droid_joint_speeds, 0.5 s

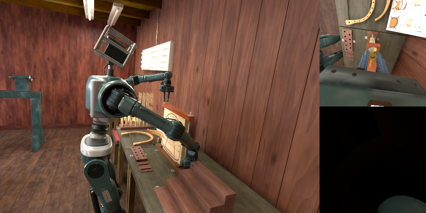R joints 65 23 -103 56 -96 57 -46, 526 -187 12, 0 4 -100, -99 13 0, 57. L joints 106 47 -90 86 -80 102 -56, 505 272 428, 0 0 -100, 100 -9 0, 22. Torso joints 473. Base. Camera -55 -1059 653, 35 92 -19, 94 -34 8

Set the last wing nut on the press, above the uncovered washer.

[0.12, 0.11, 0.00, 0.23, -0.01, 0.10, 0.11, 0.57, -0.04, 0.02, 0.01, 0.03, -0.03, -0.03, -0.23, 1.00, 0.000, 0.000, 0.000, 0.000]
